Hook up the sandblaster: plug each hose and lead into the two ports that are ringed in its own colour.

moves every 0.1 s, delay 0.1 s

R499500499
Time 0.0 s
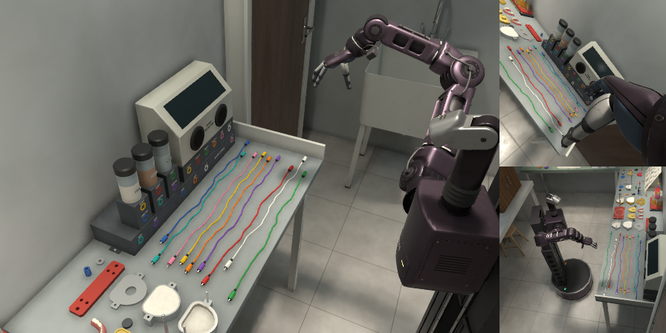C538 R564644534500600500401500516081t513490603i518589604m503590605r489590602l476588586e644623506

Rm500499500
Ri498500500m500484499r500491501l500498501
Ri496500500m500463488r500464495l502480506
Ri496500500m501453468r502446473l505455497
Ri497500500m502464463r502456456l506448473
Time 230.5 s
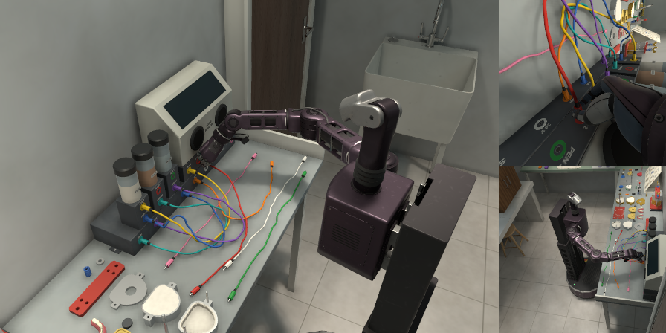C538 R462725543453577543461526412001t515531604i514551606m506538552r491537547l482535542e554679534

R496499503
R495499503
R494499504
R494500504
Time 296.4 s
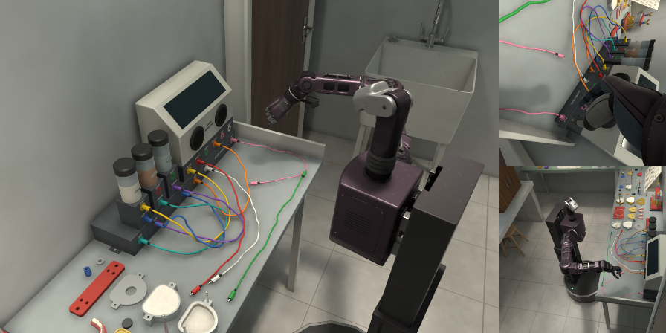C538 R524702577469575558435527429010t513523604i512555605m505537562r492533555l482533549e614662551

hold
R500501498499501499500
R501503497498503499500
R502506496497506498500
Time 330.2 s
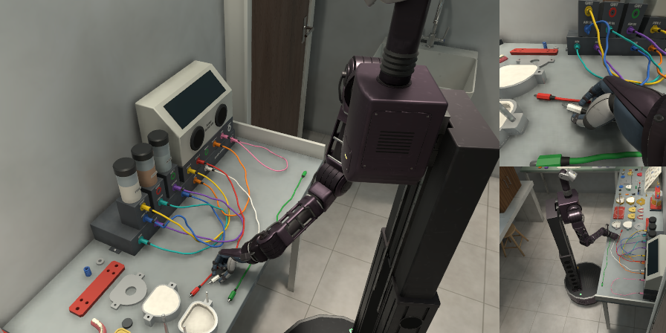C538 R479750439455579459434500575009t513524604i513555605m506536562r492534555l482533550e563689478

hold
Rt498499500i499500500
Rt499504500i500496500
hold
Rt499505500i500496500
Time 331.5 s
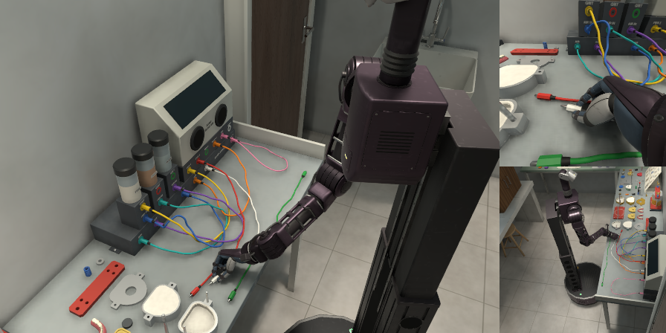C538 R479750439454579459433500575001t514530604i515550605m506536560r492534553l482533548e563689478

Rr500500498
Rm500500497r500500498l500500498
R501502500
R502498502m500500497r500500498l500500498
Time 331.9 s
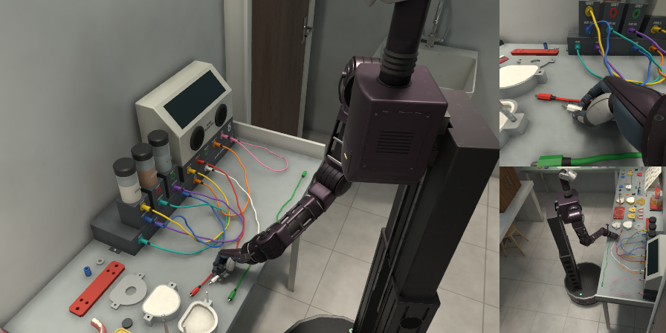C538 R479750439454579459433500575001t514530604i514549605m506536557r492534551l482533546e563689478

R505493504
R507486507t503525489i505476488m500500498r500501498l500501498
R509479511500501500500t501517494i503483493m500501498r500501498
R508473519499503499500t501513495i502487495e514500522
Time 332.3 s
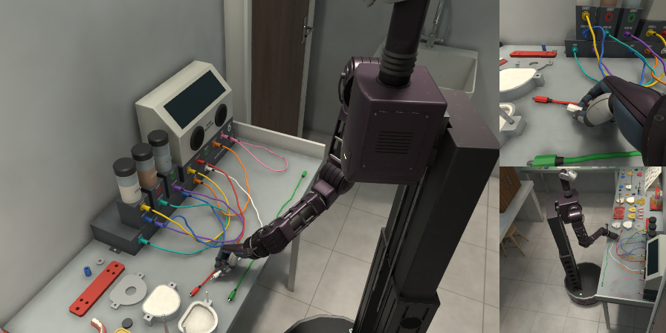C538 R481746441455579459434501575001t514530604i513550605m506536554r492534549l482533544e566690481

R507471527498504499500t501515495i502486495r500501499l500501499e513499527
R503470536498506498500t502519493i503483493e512498528
R500471542497509497500t502521491i504480491e509497527
R498471544496510497500t502524489i504477489r499501499l500501500e505496527
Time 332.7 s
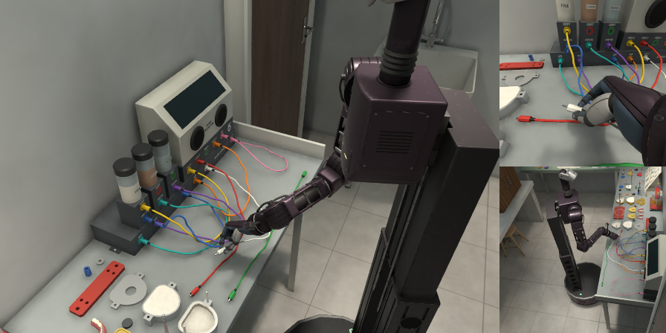C538 R484733455454579460440504580002t514529605i513550605m506537553r492535547l482535543e572690491

R497473544496509497500t503526488i505475487e503495526
R496473544497509497500t503528486i506472485e502494525
R497474545497510497500t503525489i504475488e501492525
R499476546496510497500t502517493i503483493e502491526
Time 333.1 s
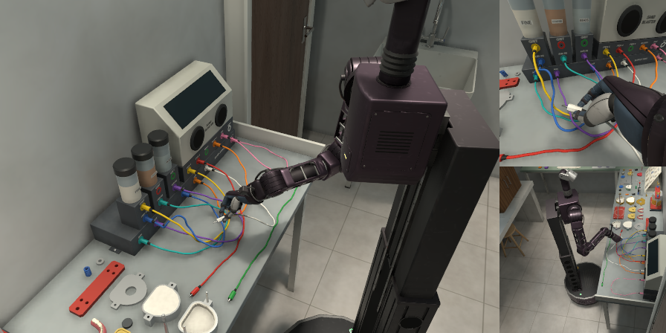C538 R483721474452579462452512587001t514530604i513549605m506537553r491536547l481535543e574687503

R501479548495510498500t501514495i502486495e504490526
R505484549496510498500t501513495i501487495e509489527
R509489550496510498500e512487527
R512493551496510498500e516485527
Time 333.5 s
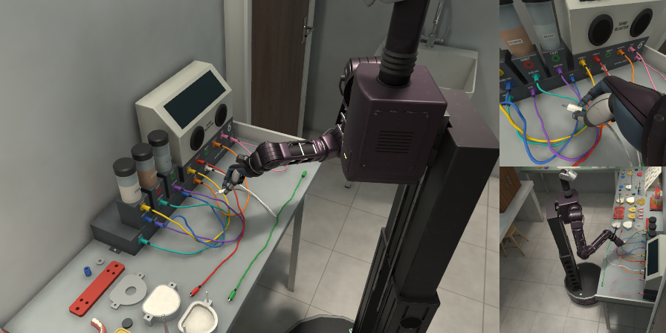C538 R485712499449578465468521592002t513529604i513550605m506537553r491536547l481535543e578681518

R514497550496510498500e518483525
R515499549496510498500e519482524
R516500550496510498500e519481523
R515499550496510499500e518481521
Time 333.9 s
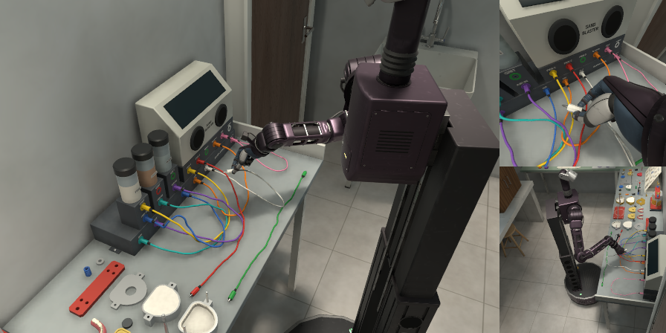C538 R490711518446577467480527594002t513529604i513550605m506537553r491536547l481535543e583676526

R515499550496510499500e516481519
R515499549495510499500e515481517
R515499550495510499500e513481515
R514500550496510499500e510482513
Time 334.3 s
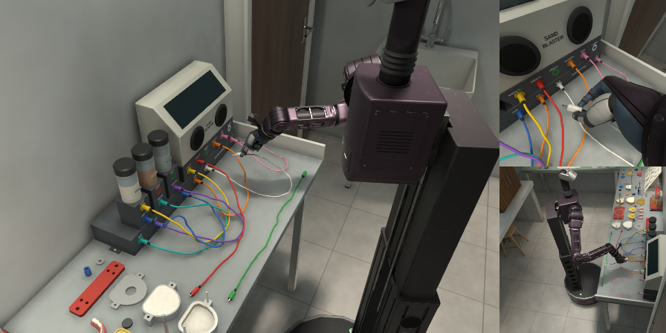C538 R497711540443576469494534594002t513529604i513550605m506537553r491536547l481535543e591667534

R514502551496510500500e507484512
R512505550495510500500e502487511
R510508551495510500500e497490510
R508510551495511500500t502515495i502485494e491492509
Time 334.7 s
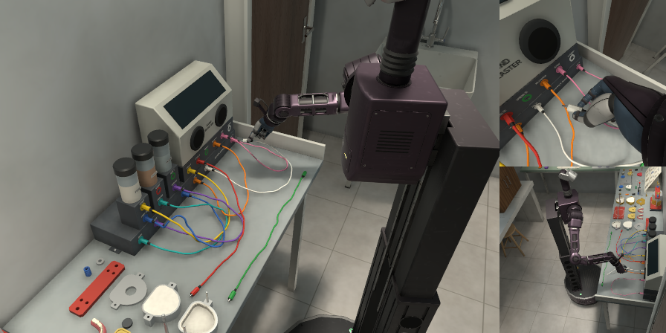C538 R503712563438573472508542591002t513529604i513550605m506537553r491536547l481535543e594660539

R505512550495511500500t502518494i503482493e485495508
R500514549495512501500t503521492i504480491e476499507
R495517546494513501500t503524490i504477490
R487518534494514501500t503526488i505475487
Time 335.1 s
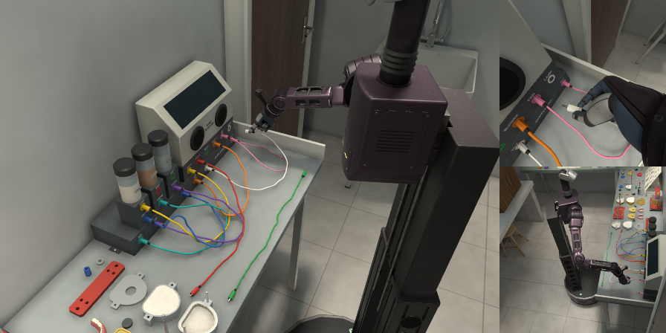C538 R504718585433570476522550584001t514529604i513550605m506537553r491536547l481535543e587658543

R480518521494513501500t504528486i506472485
R478515511496510501500
R479510508497507501500
R485505504499504501500
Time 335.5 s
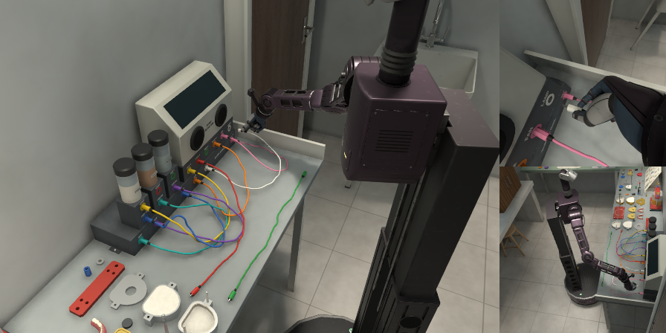C538 R496725595428567482534557575001t514530604i513549605m506537553r491536547l481535543e571662542

R491502502500502500500
Rt502521491i504479490
R499499499t501513496i502487495
hold
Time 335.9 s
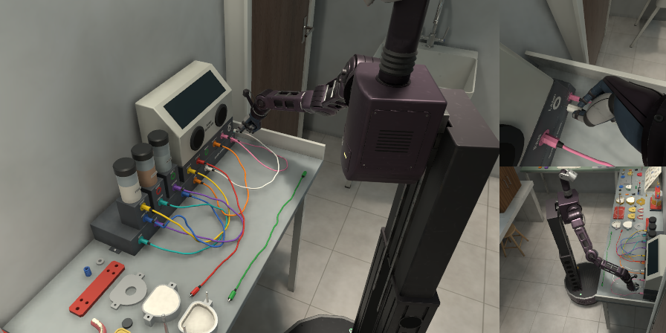C538 R493726596427567484536558573001t514530604i513550605m506537553r491536547l481535543e563662541

hold
Rt501514495
hold
hold
R499498501
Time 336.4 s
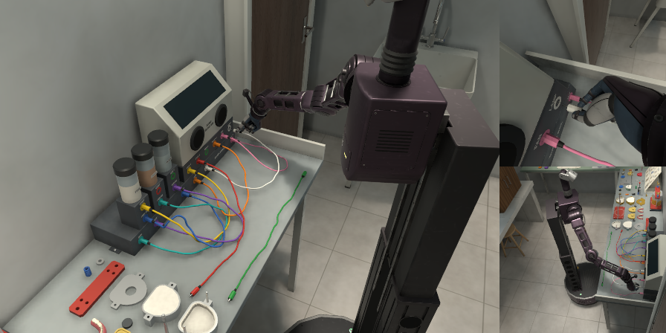C538 R492726596427567484536558573002t514529605i513550605m506537553r491536547l481535543e563662541

R497498503500500499500
R496498503
R495498501
R496498500
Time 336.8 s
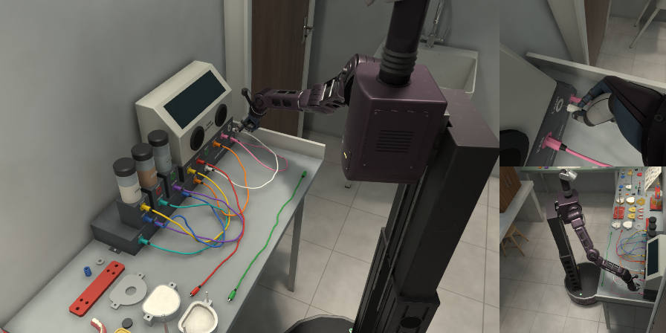C538 R491726598428567484537557573002t514529605i513550605m506537553r491536547l481535543e560661541

R497498500
R497498500t502516494i503483494
Rt503519493i504480492
R497499499t503522491i504478490
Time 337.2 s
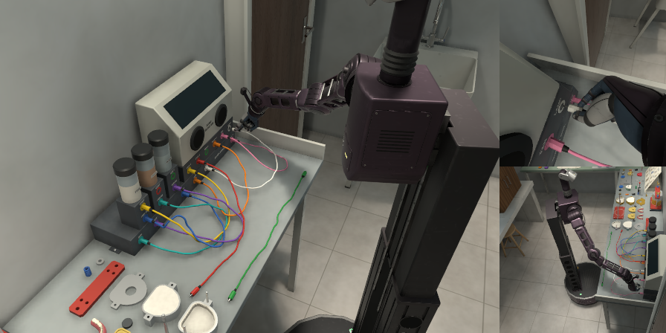C538 R491726598428567484537557573002t513530604i513550605m506537553r491536547l481535543e558661541

Rt504524489i505475488
Rt505528486i506472485
R495499498
R493498498
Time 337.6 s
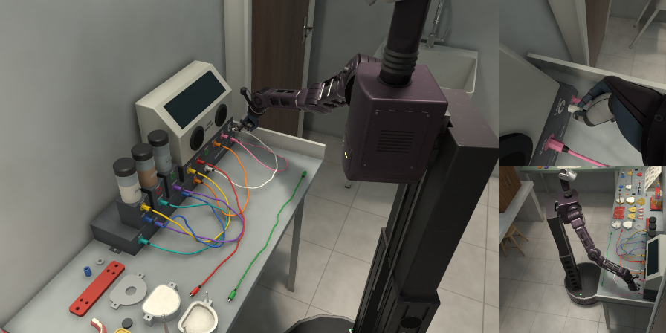C538 R491726598428568484537557573001t513530604i513550605m506537553r491536547l481535543e558661541

R492498499t505527487
R491499499
R489499500
R488499500
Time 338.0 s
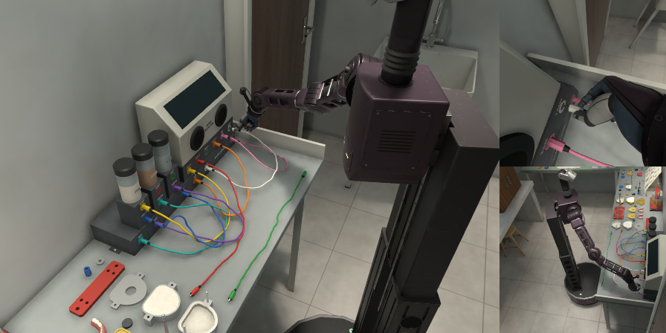C538 R490726598428568484537557573000t512531604i513550606m506537553r491536547l481535543e556660541

R488499500
R488499499t510526487
R488499499t508526487
hold
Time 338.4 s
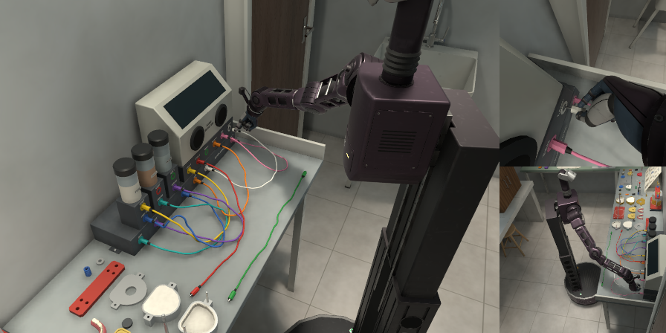C538 R489726599429568484538557573000t508532603i513550605m506537553r491536547l481535543e554660541

hold
hold
Rt508515492i503486491
R502498498t507512494i502492496
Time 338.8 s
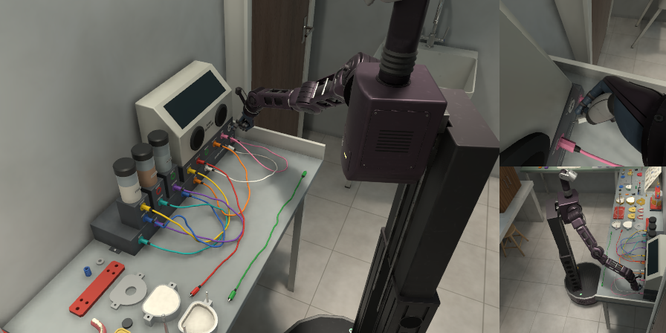C538 R485726599428567483537557573000t508545598i516532597m506538553r491536547l481535543e551659540

R504497498t504490507i497513508m499499510r501498509l501497507
R504497498
R503498498t505492505i498508505
Rt506495502i499504502l500500502
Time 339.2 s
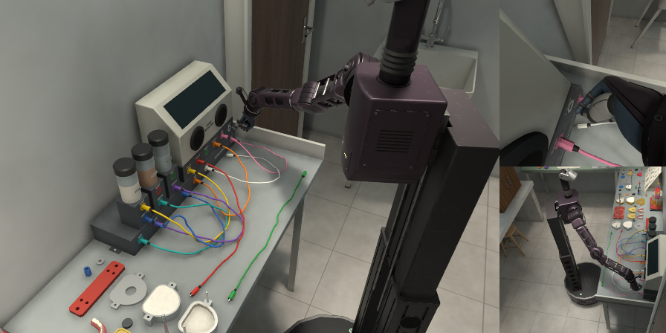C538 R487725599428567484537557573000t507542601i515537602m505536560r492534553l482533548e553660540

Rt506501500i500498500m500500497r500500497l500501498
Rt506499501i500501501m500500497r500500497l501500498
Rt506499501l501500498
Rt505498501i500503501m500500498r500501498l500501499
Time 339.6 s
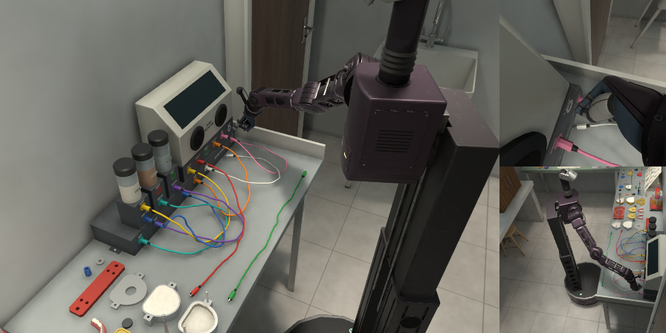C538 R487725599428567484537557573000t506540602i515538604m505536560r492534553l482533548e554660541

Rt505496502i500505502m501500500r499500500l500501500
Ri500504502m500500501r500500502l500500501
Rm500500502l500499502
Rt504498501i500503501m500500502r500500502
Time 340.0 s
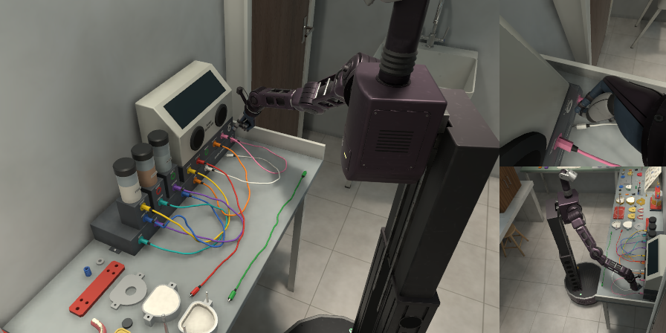C538 R487725599428567484537557573000t507540602i515538604m505536559r492534553l482534548e554660541

Rt504501499i501500500m501500500r499500500l501500500
R502499498501500500500t504499500i501502501m500500499r500500499l500501500
R504498497502499499500t503491501i500508502m500500501r500500501l500500501
R507498496504499497500t503484502i499516503
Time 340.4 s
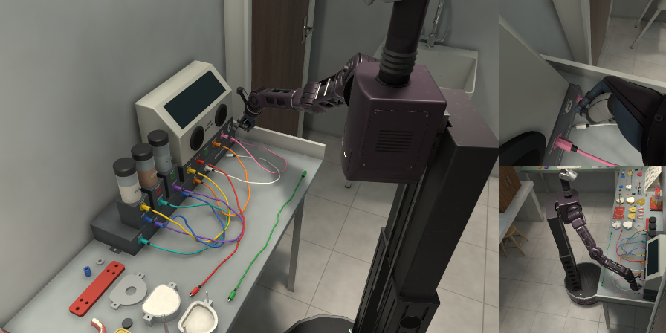C538 R487725599428568484537557574000t508540602i516538604m506536560r492534554l482533549e554660541

R510497495505498496500t503483502i499518502m500500502
R512497493507497495500i499514501
R514497491510496493500i499507499
R515499489511495492500t501498500
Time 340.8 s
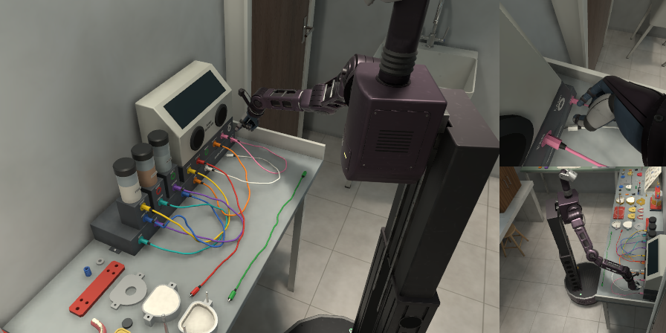C538 R493725596435575489538544581010t511523604i515555606m505536562r492534555l482533550e564662542

R515500489511493492500i498500499
R513502490511492491500
R510504491511492491500t501500501
R508506491510491491500t501501501i499500500
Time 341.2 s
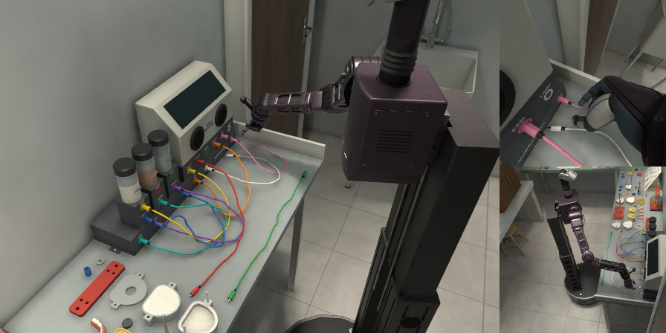C538 R498725593445583495534528590011t511523604i513555606m505536562r492534555l482533550e571662542

R506507490510491491500
R505508490511491491500
R505511490511490491500
R503514491510491492500
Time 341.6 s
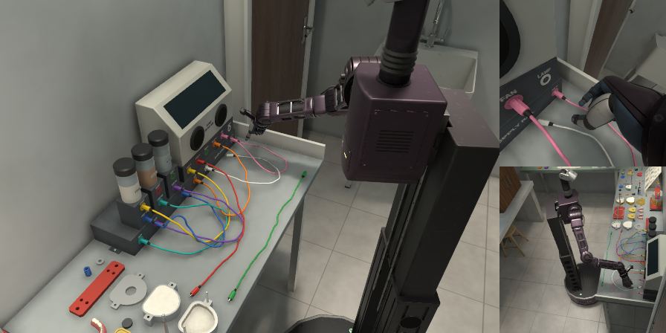C538 R501729589457590502523509597010t512524604i513555606m505536562r492534555l482533550e573663541

R501517491510492492500
R499520492509493494500
R496521494506495496500
R495519495503497498500
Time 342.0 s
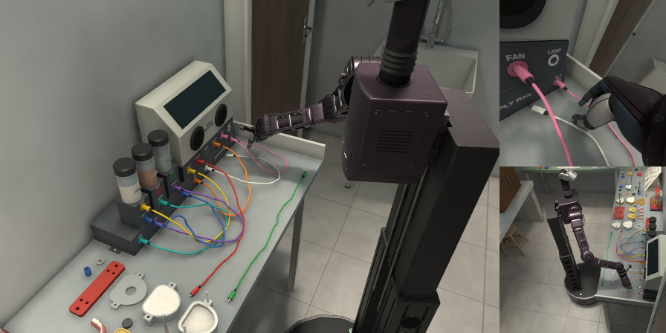C538 R502739587466593511511493599010t512524604i513555606m505536562r492534555l482533550e570669536

R496513496502498499500
R498507497
hold
hold
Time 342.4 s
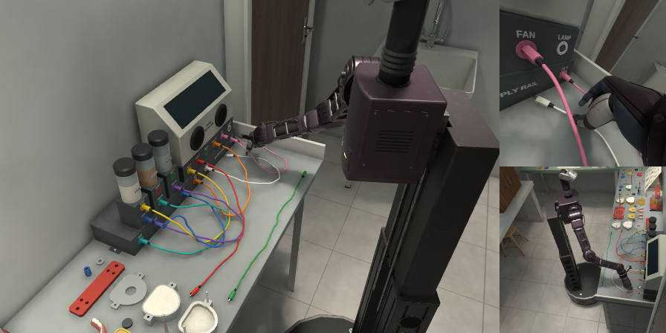C538 R500743586467594511509491599010t512524604i513555606m505536562r492534555l482533550e567670533

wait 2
R499499499
R498500500
R497501500
hold
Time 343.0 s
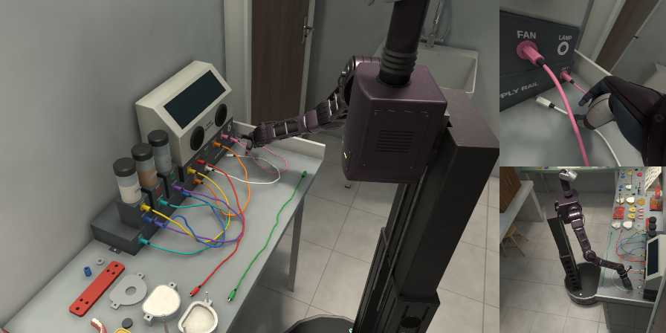C538 R500743586467594511510491599010t512524604i513555606m505536562r492534555l482533550e567671533

hold
R500500499
R497502499499500500500
R494505500498499500500
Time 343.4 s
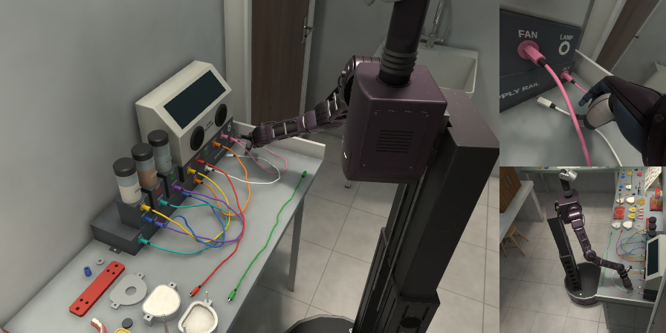C538 R499743586467594511510491599010t512524604i513555606m505536562r492534555l482533550e566671533

R492509500497498500500
R492511500497498500500
R494511500498498500500
R497510499
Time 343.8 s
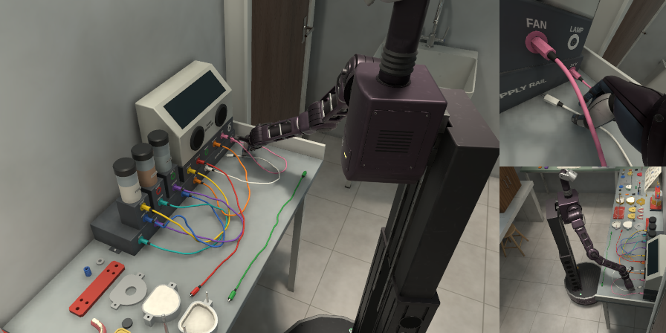C538 R496747586466594507507496600010t512524604i513555606m505536562r492534555l482533550e560671531

R499506499
R499503499
hold
R500503499
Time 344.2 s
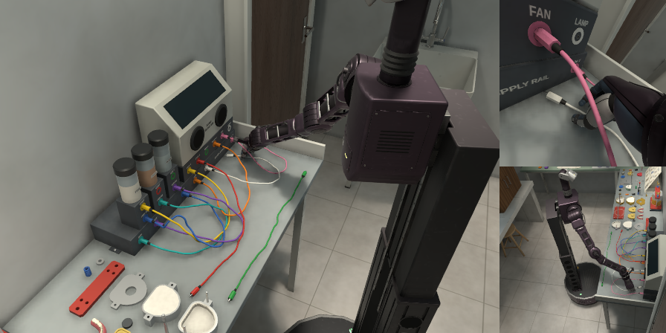C538 R495749586466594506506496600009t512524604i513555606m505536562r492534555l482533550e555671530

Rt500499500
R499503499500500500500
hold
Rt500503501i500494500
hold
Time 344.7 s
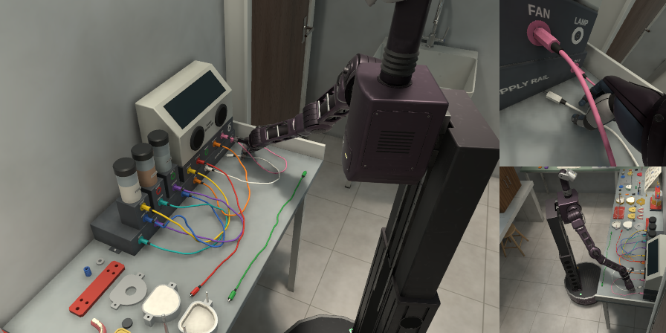C538 R495750586466594505506497600009t513524604i513555606m505536562r492534555l482533550e555671530

Rt500504501i501493500
R500503499t500505500i501493500
Rt499506500i501494500
Rt499507499i501493499
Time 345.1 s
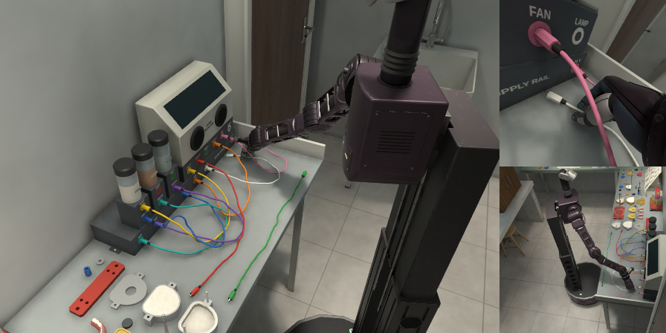C538 R495749586466594505506497600003t513527605i513548606m505536562r492534555l482533550e555671530

Rt499507499i501493498
Rt499507499i501494498
Rt499507499
Rt499508499
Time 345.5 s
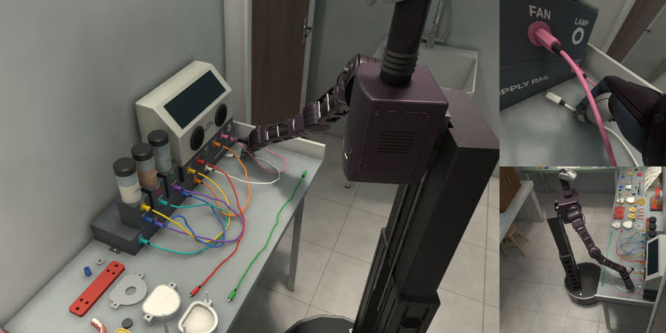C538 R495749586466594505506497600000t514530605i514544606m505536562r492534555l482533550e555671530

Rt499507498
Rt499512496i501490497m500500498r500500499l500500499
Rt500517493i502485494m500500497r500500497l501500498
R503502499t500518493i503485494
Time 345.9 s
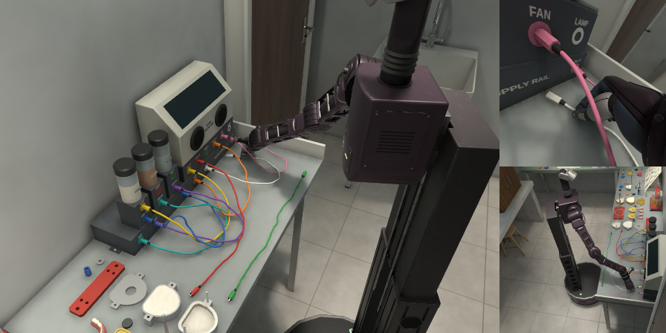C538 R495749586466594505506497600000t514531606i514543605m505536562r492534555l482533550e555671530

R507499499500501500500t500519493i503485493m500500497l501500498
R514493498500502500500m500500497r500500498l501500498e523498510
R520486496500503500500r500500498
R524477494500503500500t500518494i503485494m500500497r500500498l500500498
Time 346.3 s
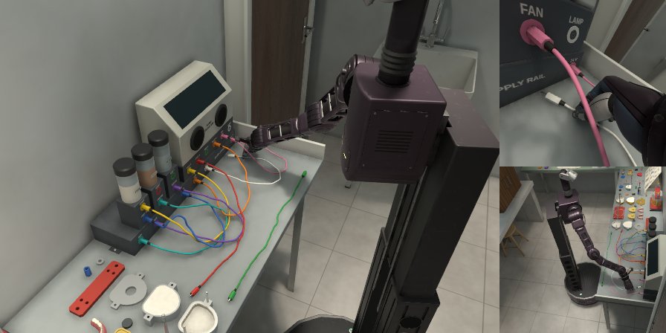C538 R498749586466594506508497600000t514532605i514542605m505537558r492534552l483533547e561671531

R526470493499503500500t500519493i503484493r500500498l500500498
R526467492m500500498r500500498
R523468492499501500500m500500498r500500498l500501498
R521470493498501500500r500501498e528475517
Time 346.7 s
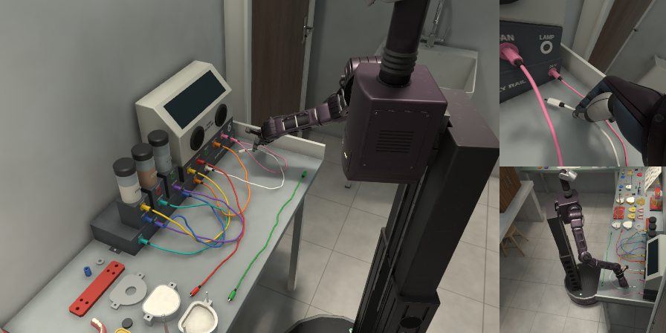C538 R509737584466594506512498599000t514532606i514542605m506537555r492534550l483533545e578665538

R518473494498501500500m500501498e523475515
R514478495l500501499e517480511
R509484496r499501499e511486507
R504492498t500516494i502486494e505493504
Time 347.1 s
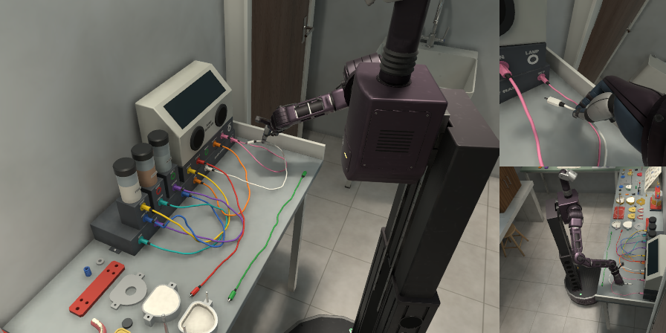C538 R517726581466594505513500599000t514532606i514542605m506537553r492534548l482534543e589656544

Rt500512496i502490496l500501500e501498501
Rt499510497i500492497m500500501r500501500
Rm500500502r500500501l500500501
Ri500492497
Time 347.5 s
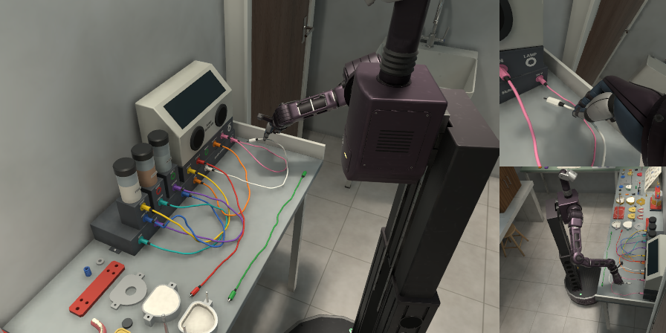C538 R518724581466594505513500599000t514533605i515542605m506538553r491535547l482535543e591654545

Rr500500501
Rm500500501r500500501l501499501
R500500499500501500500
hold
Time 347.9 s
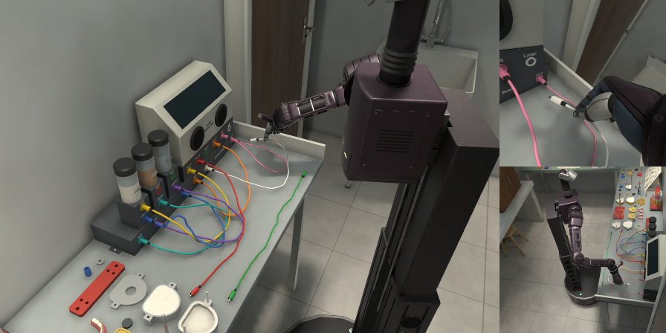C538 R518724581466594505513500599000t513533605i514542605m505538555r491535549l482535544e591654545

R500500499500500500500
hold
hold
hold
